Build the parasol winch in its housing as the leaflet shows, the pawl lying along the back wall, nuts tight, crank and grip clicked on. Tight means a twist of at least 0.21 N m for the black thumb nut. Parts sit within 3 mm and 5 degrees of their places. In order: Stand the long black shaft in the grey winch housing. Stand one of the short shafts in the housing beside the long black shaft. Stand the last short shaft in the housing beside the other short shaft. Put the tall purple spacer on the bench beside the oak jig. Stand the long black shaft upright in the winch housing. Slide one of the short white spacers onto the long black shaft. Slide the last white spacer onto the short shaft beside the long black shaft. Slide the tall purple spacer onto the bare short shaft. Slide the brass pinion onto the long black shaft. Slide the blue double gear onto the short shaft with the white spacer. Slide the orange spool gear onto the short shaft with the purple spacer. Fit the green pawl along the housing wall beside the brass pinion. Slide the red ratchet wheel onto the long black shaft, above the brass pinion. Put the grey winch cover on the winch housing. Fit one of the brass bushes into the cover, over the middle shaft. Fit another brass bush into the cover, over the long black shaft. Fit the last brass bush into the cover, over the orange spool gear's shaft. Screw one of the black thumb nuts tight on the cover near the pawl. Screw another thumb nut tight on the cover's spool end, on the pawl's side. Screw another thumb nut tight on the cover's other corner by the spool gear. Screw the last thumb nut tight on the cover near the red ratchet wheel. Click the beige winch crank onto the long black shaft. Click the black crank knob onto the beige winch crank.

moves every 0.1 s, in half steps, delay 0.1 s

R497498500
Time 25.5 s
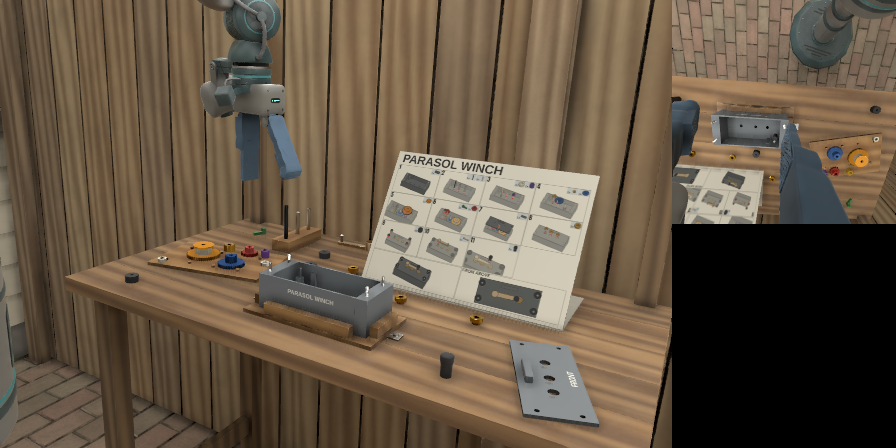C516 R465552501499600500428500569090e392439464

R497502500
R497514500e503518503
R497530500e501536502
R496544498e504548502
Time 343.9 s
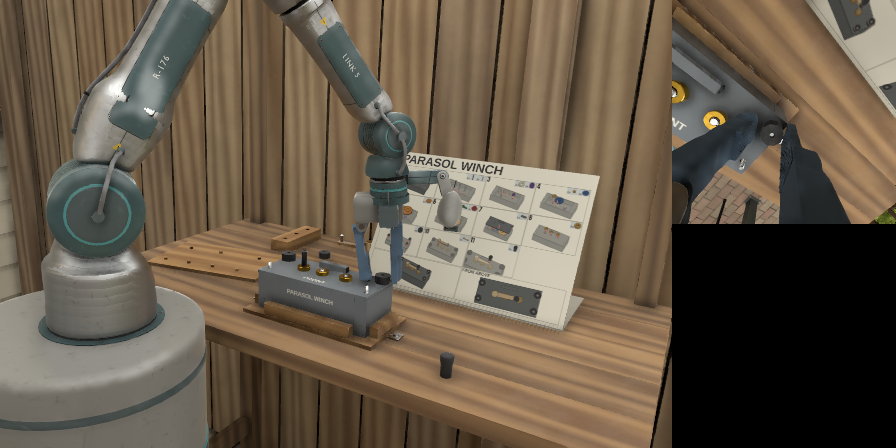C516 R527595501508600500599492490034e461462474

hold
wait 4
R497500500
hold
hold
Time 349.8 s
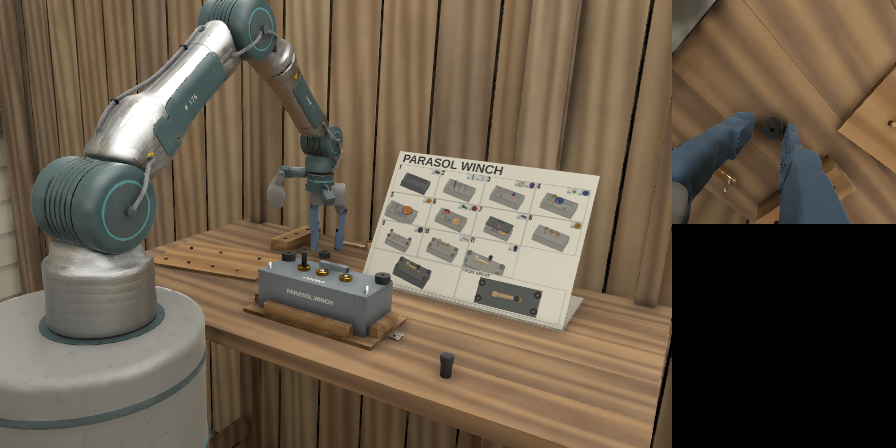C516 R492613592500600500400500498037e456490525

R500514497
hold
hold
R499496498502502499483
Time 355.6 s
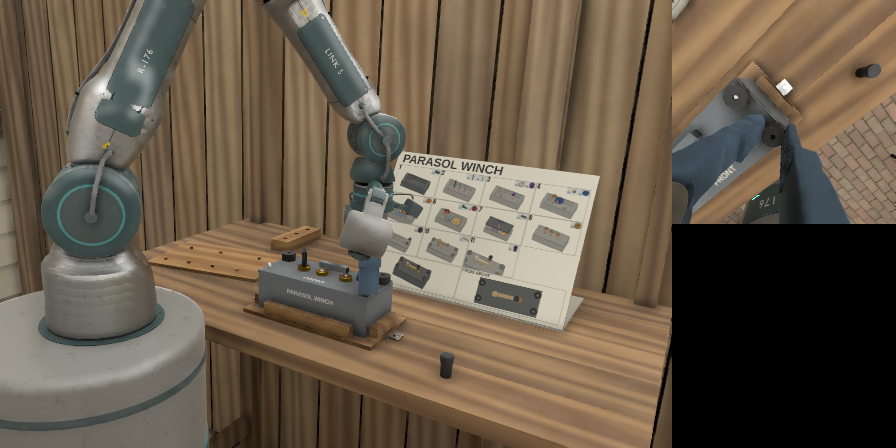C516 R516595486500600500501500400026e456458467

R494502499502526499505
R492502499502556499500
R488502502502586499500
R485502504501606502500
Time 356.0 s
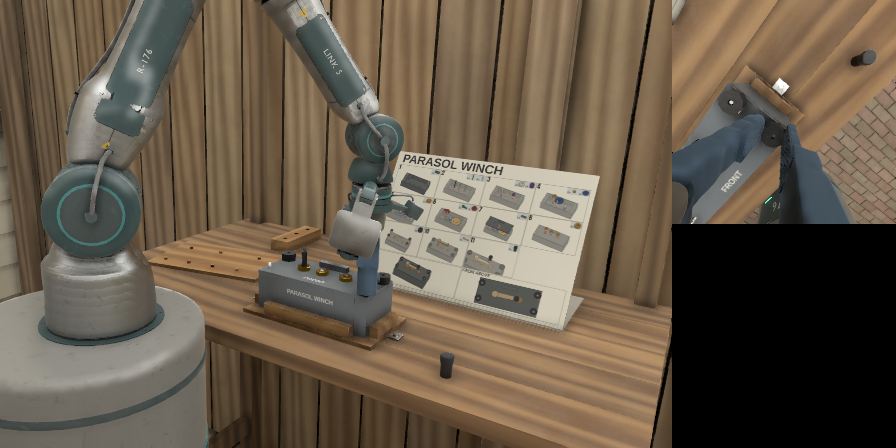C516 R515595486500600500481500402026e455458467

R486502508501614502500
R488502510503616500500
R490502513503616500500
R493502513503616500500
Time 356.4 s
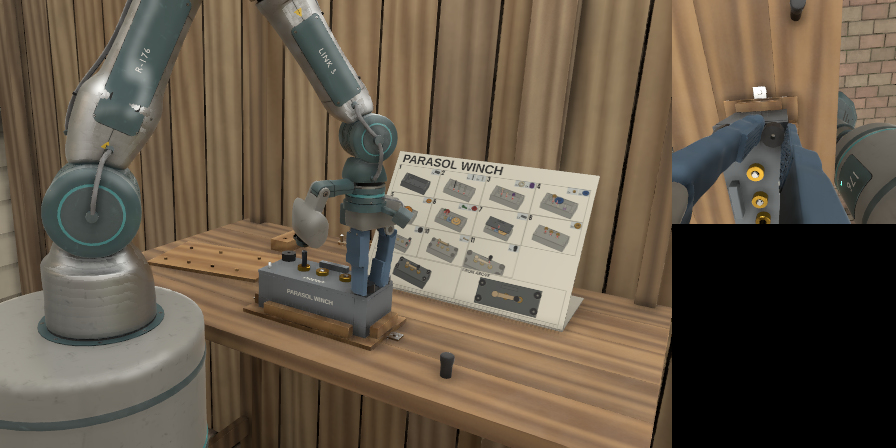C516 R513595487500600499415500447026e454458467

R496502514503616500500
R498502514503616500500
R501500514503616500500
R506500513504616499500
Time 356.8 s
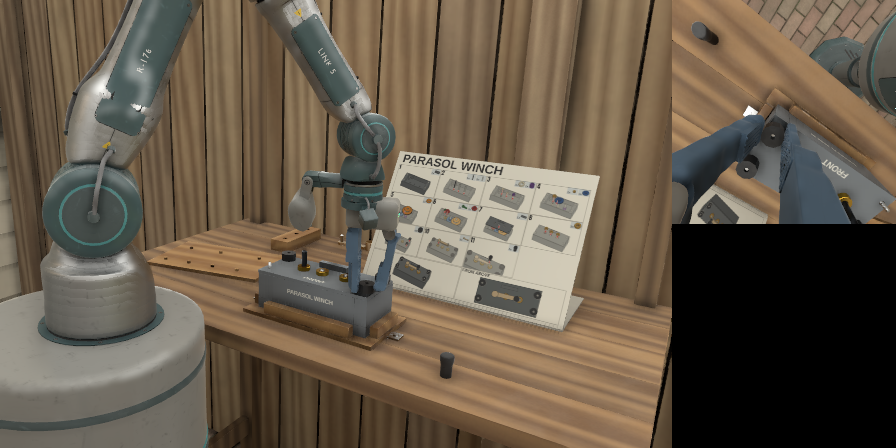C516 R512595489500600499405500531026e454458468

R507500512503616497500
R510500510502616499500
R511500507502616499500
R511500504502616499500
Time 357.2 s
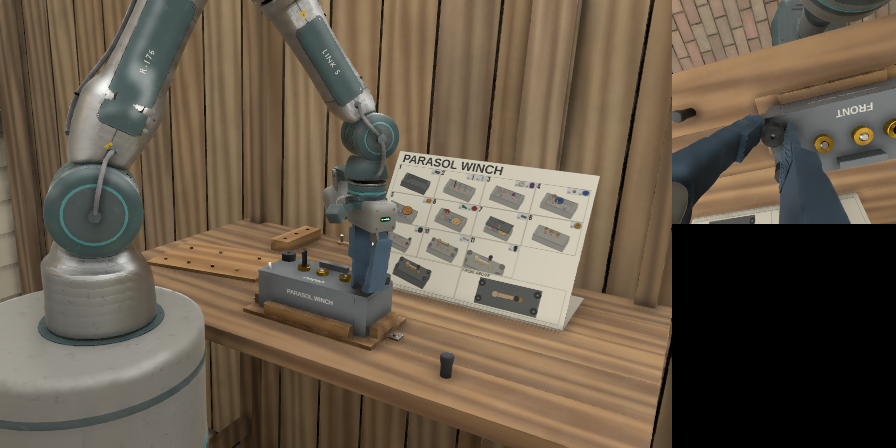C516 R514595492499600499462500592026e455459469

R513500500502616499500
R513500497502618499500
R512500496502618499500
R509500492500616497500
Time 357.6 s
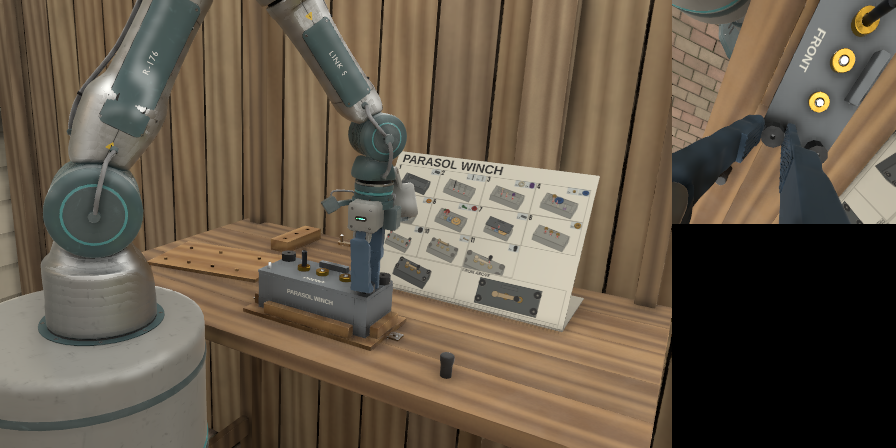C516 R516595492499600500546501589026e457460470

R507500489500616497500
R506500488502616499500
R503500487500616500500
R499500486500616500500
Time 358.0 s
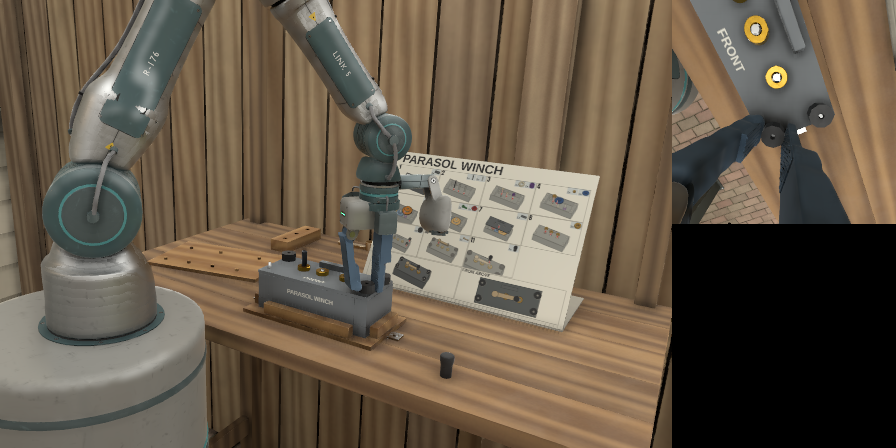C516 R518595490499600501597500522026e458460469

R497500487500616500500
R494500487500614500500
R492500491498596501500
R492500493498572501500
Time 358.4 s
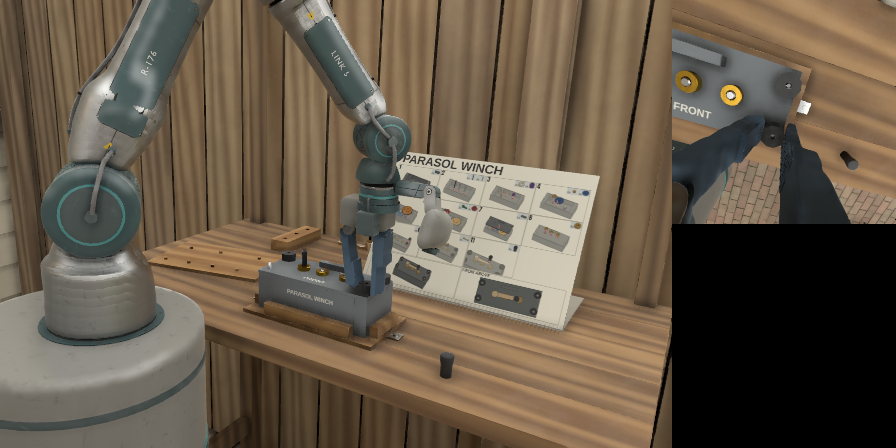C516 R518595487500600501581500441026e457459467

R495500497500540500500
hold
hold
R497500500500500500510
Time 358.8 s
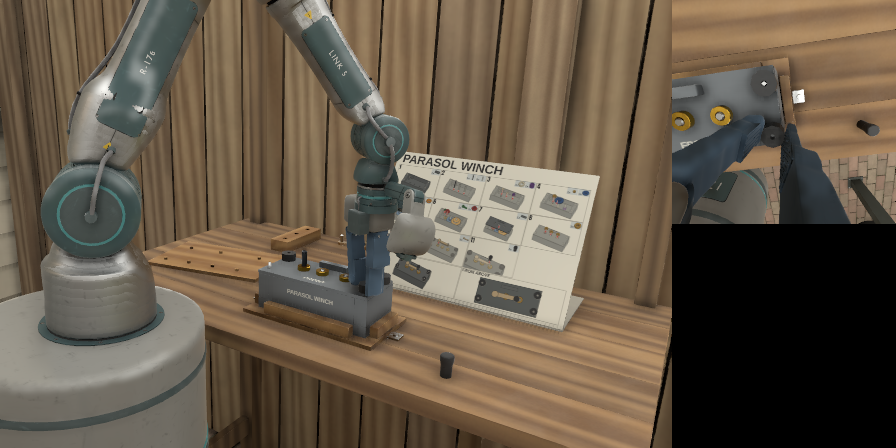C516 R517595486500600500557500418026e457459467

hold
hold
hold
R497498500500496500500
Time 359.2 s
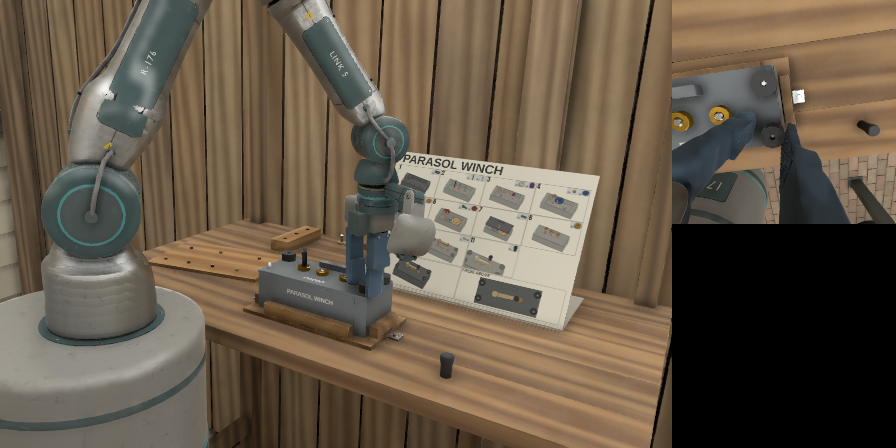C516 R517595486500600500557500418036e457459467

R502496499499474498500
R507496499497446497500
R508496507496418495500
R507498512496396495500
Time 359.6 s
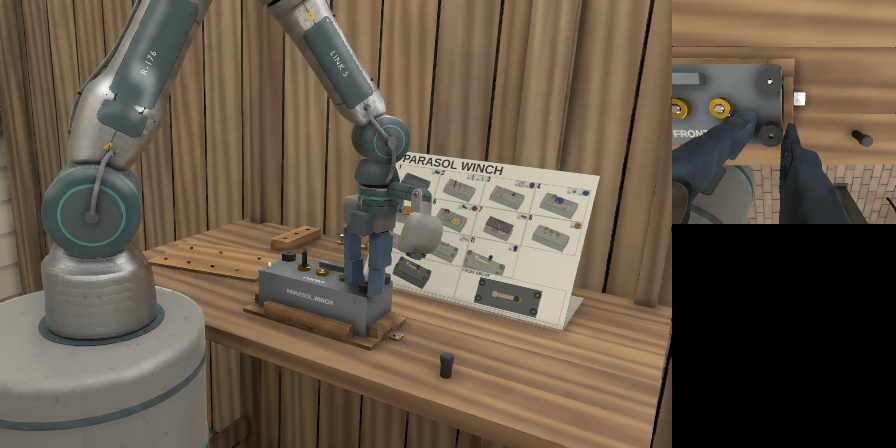C516 R518595486501600499572499431036e457459467

R503496516498386494500
R500496516499386496500
R494496515501386494500
R493498516503386495500
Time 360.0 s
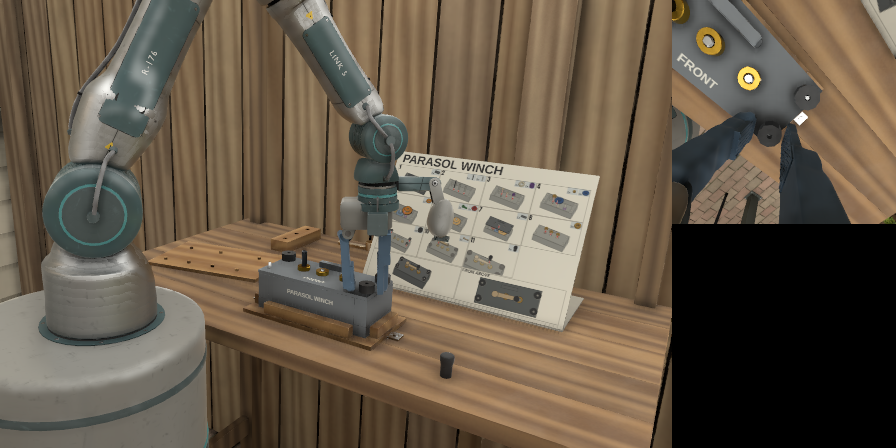C516 R520595489504600500600496505036e457459468

R488496514503386495500
R486496511502386496500
R485496510502384499500
R482498507502384499500
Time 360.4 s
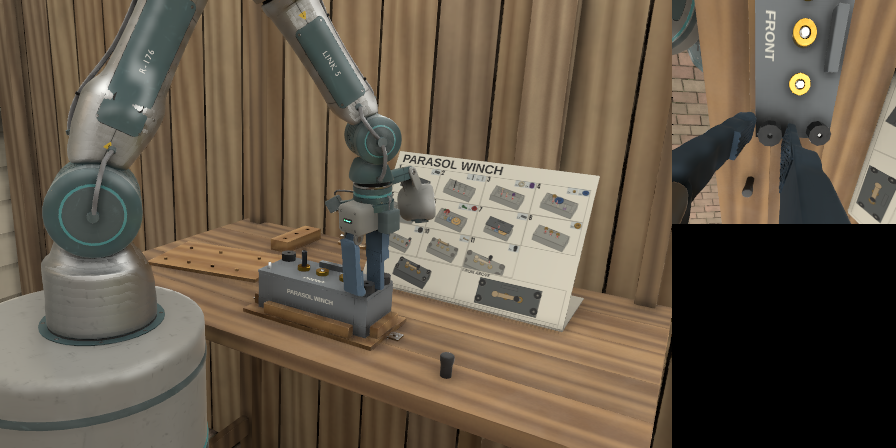C516 R518595492505600506561492579036e455458468

R481498502502386499500
R480498498500386500500
R482498497498384501500
R482498494498384501500
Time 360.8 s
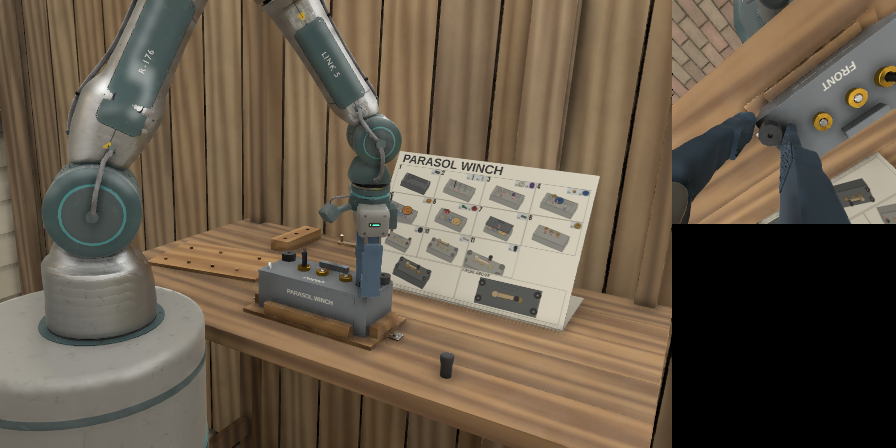C516 R514595493499600509480491598036e456459468

R484498490500386500500
R486498486500386500500
R489498483500386500500
R493498482500386500500
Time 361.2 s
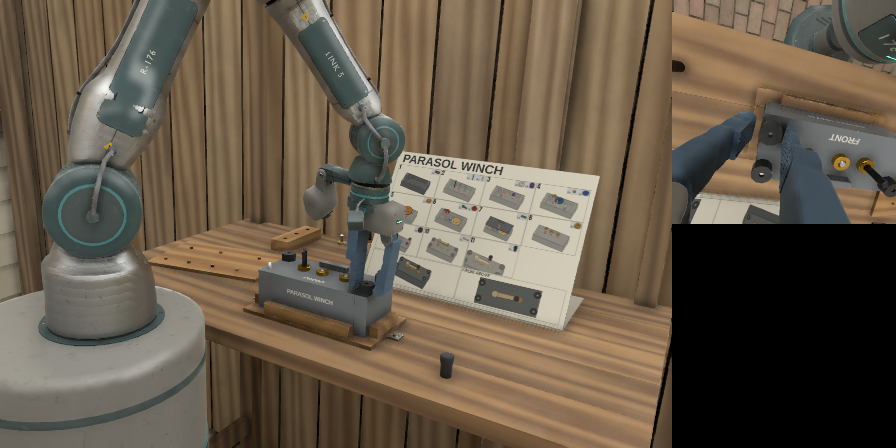C516 R511595491493600505413491548036e457459468

R496498483497386500500
R502498483497386500500
R506498485499386498500
R507498487499386498500
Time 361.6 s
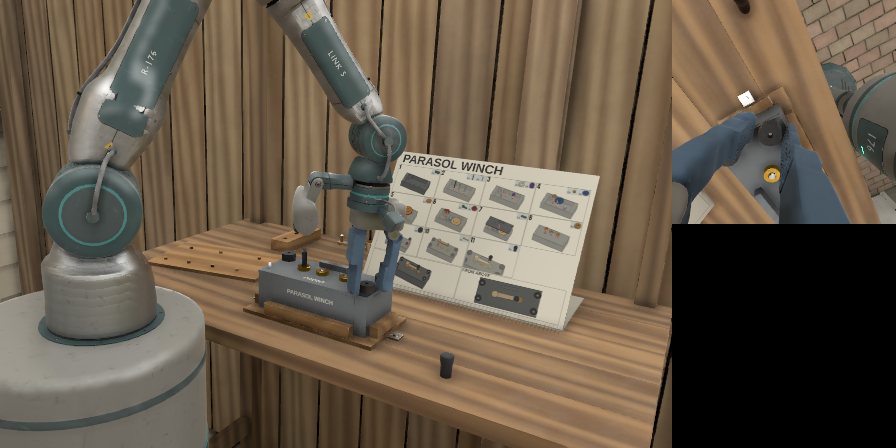C516 R511595487492600497407491465036e457459468

R508498488499384498500
R511496491499388498500
R510496497499408498500
R508498501499432498486
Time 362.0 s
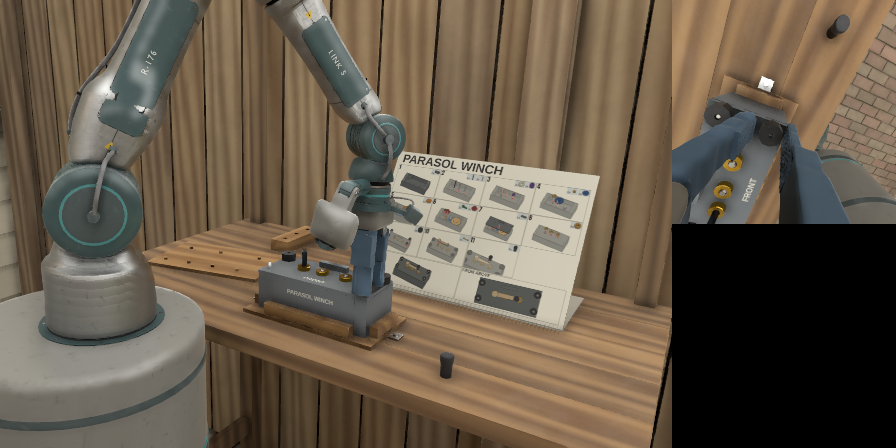C516 R514595485497600492466492406036e456459469

R504498502500462500500
R498498501500488500500
R497498500
R497498500500506500500
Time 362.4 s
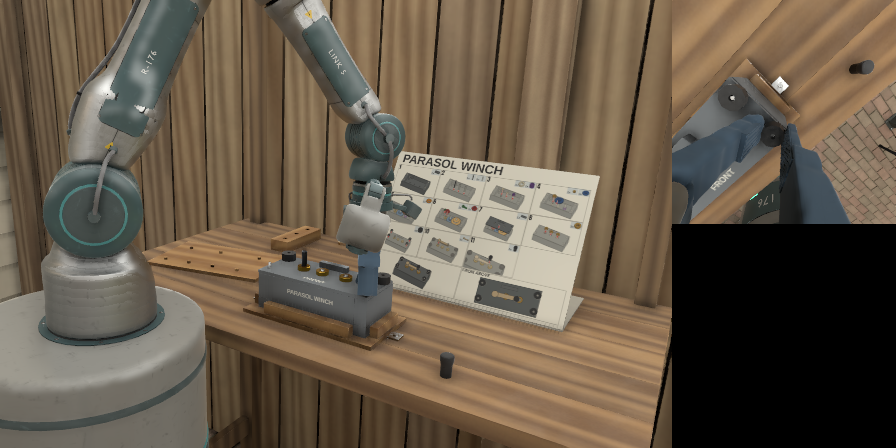C516 R515595485500600492499492400026e456459469

R494498499500526500500
R491498502500552500495
R488498504500582500500
R487498506500600500500
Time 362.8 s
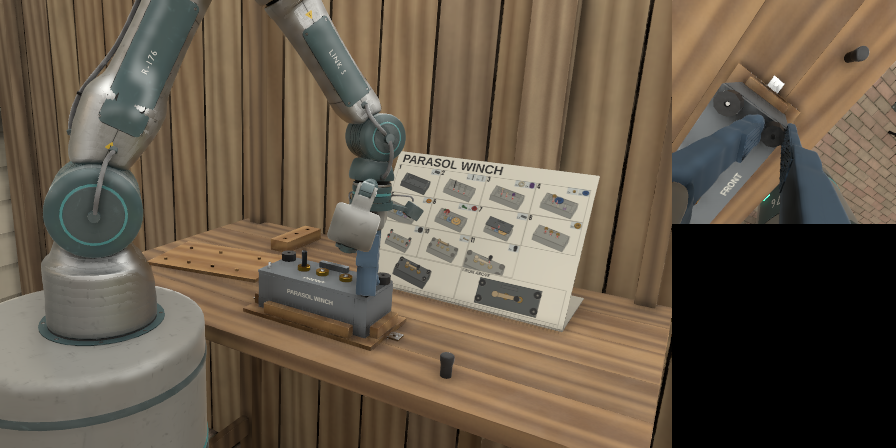C516 R515595485498600492479491403026e457459469

R488498510500608500500
R489498512500610500500
R490498513501612502500
R493498513503612500500
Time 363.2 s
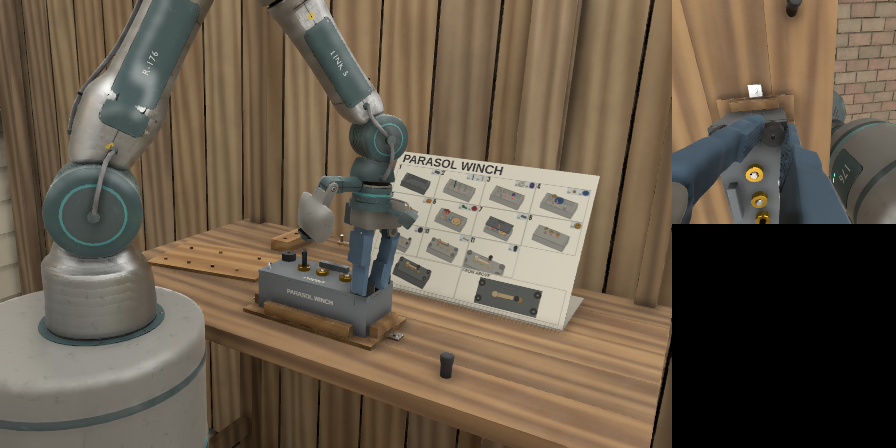C516 R512595487493600495416491447026e457459469

R496498514502610499500
R498498514500610500500
R503498513501610502500
R504498512503610500500
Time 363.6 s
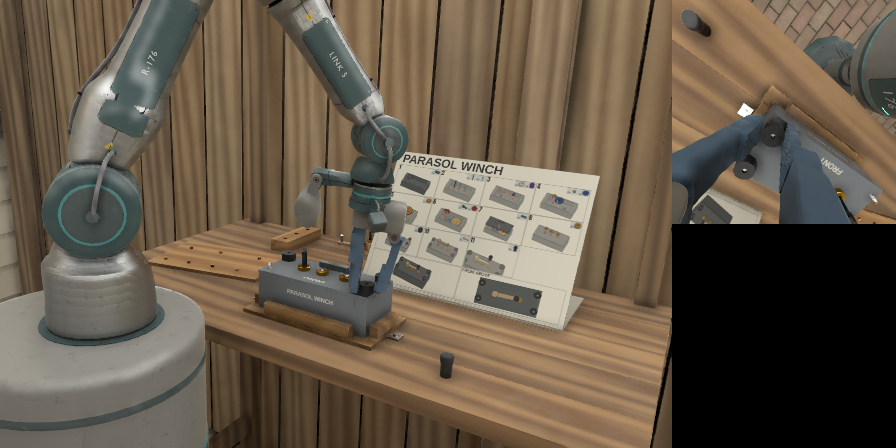C516 R512595490492600502404491527026e457459468

R507498512502610499500
R509498508502612499500
R511498507502612499500
R513498503502610499500
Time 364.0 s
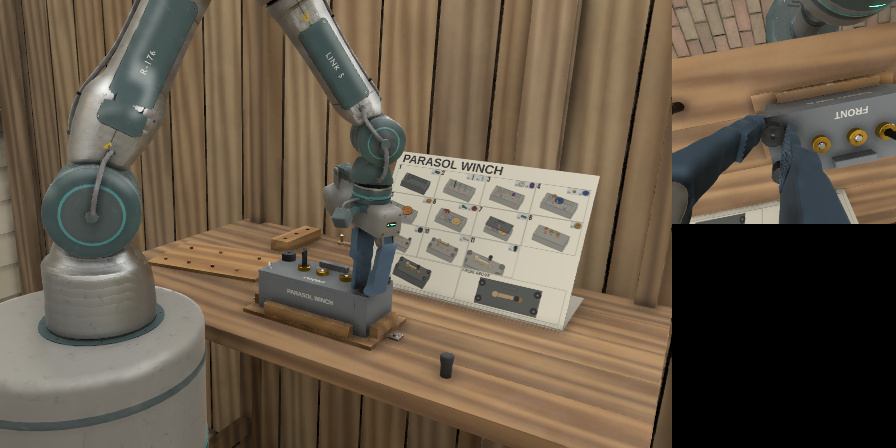C516 R514595492496600507456492589026e457459468

R513498500502610499500
R510498497502610499500
R511498494502610499500
R509498492502612499500
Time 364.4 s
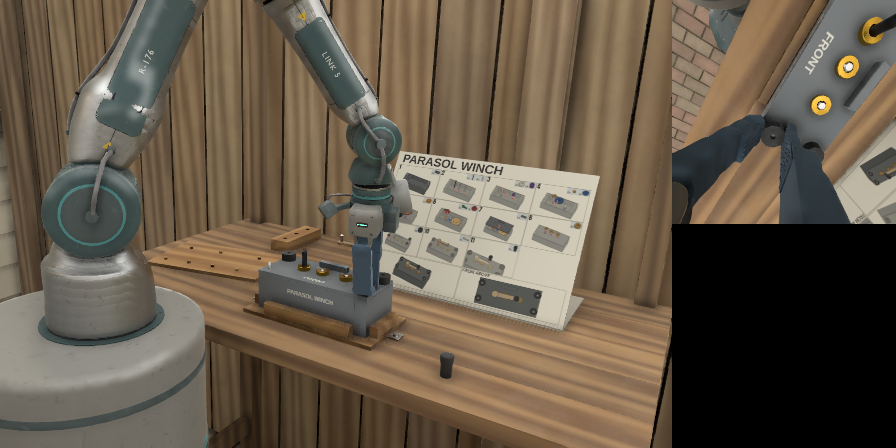C516 R517595492503600508537492593026e456459468

R507498489502612499500
R506496488502610499500
R502496486502610499500
R499498486500610500500
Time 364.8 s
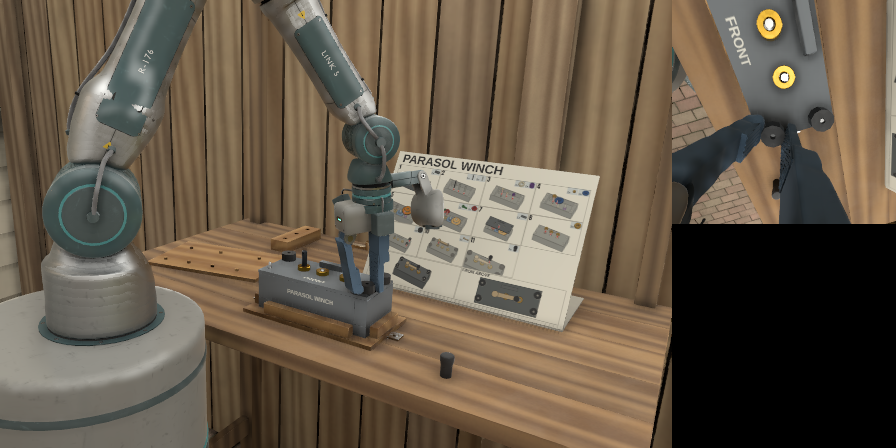C516 R519595490507600503593492535026e455458468

R496498485500612500500
R494498487500608500500
R492498491500590500500
R492498493500568500500
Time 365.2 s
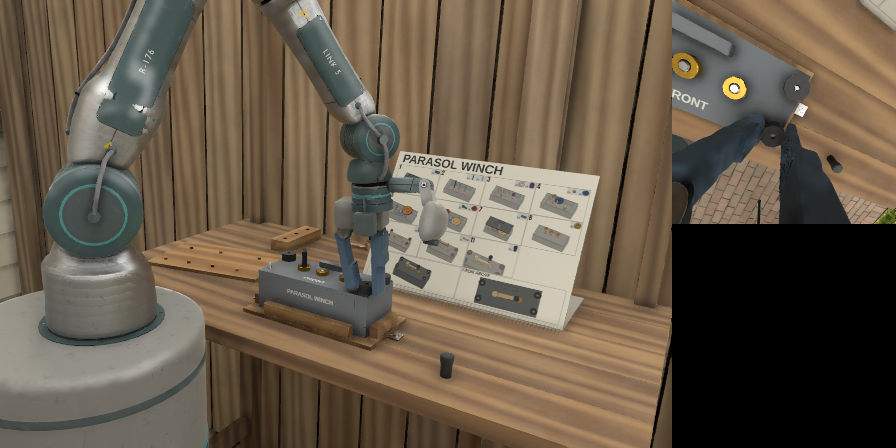C516 R519595487508600497589492455026e455458468

R495498497500538500500
hold
hold
hold
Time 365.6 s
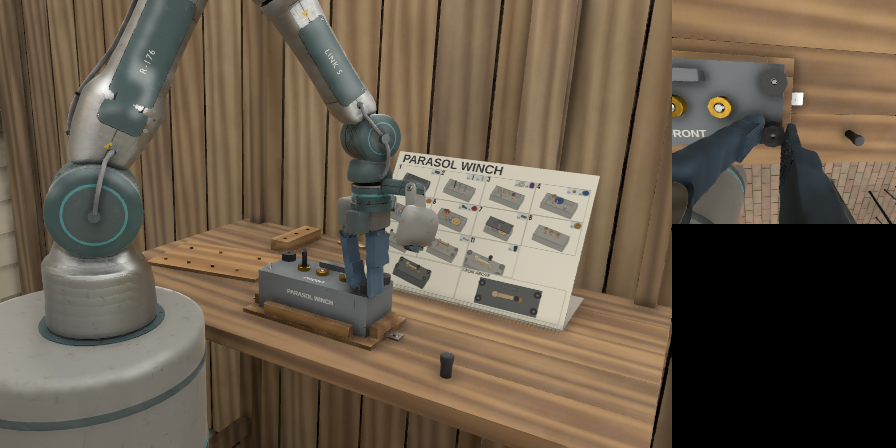C516 R518595486506600494570492429026e455459469

R497496500500500500510
hold
hold
hold
R500498500500486500500
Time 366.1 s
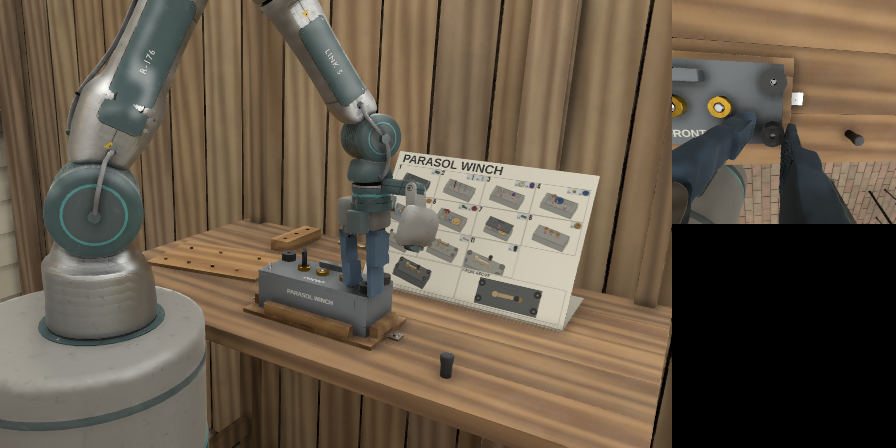C516 R518595486506600494570492429036e455459469

R504498502500460500500
R507496505500432500500
R506496511499406498500
R503496516499390498500
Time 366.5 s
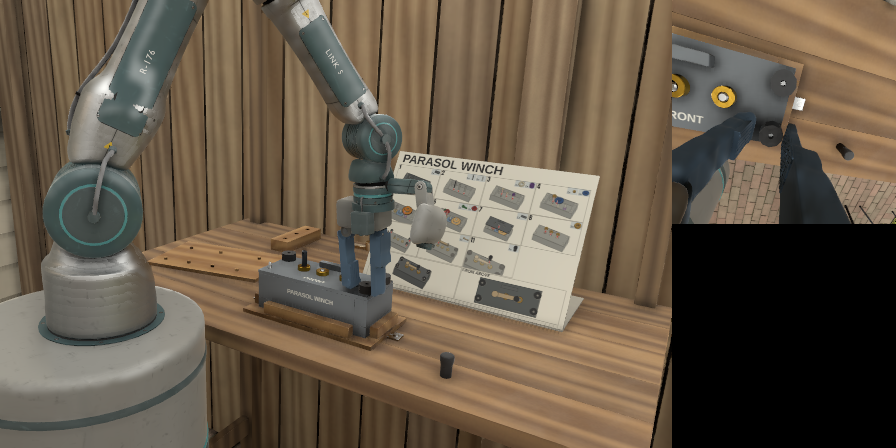C516 R519595487507600496587492452036e456459468

R498498517500386500500
R495498517500386500500
R491498515502384499500
R487496513502384499500
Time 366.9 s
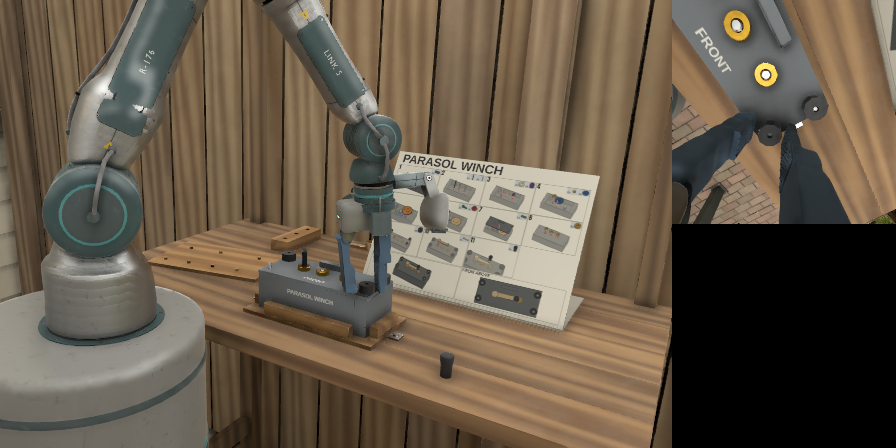C516 R520595490508600502594492532036e456459468

R486496511500386500500
R483498511500386500500
R482498507500384500500
R480498501500384500500
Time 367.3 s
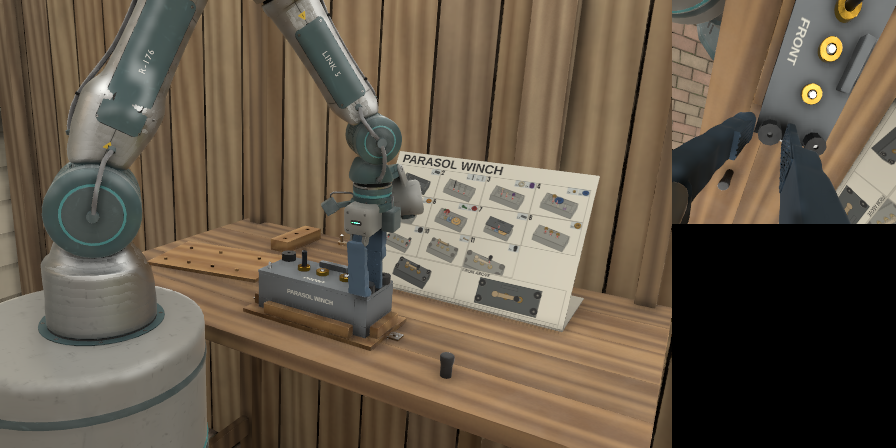C516 R517595493503600508536492593036e456459468

R480498498500386500500
R481498495500386500500
R482498491500386500500
R484498487500386500500
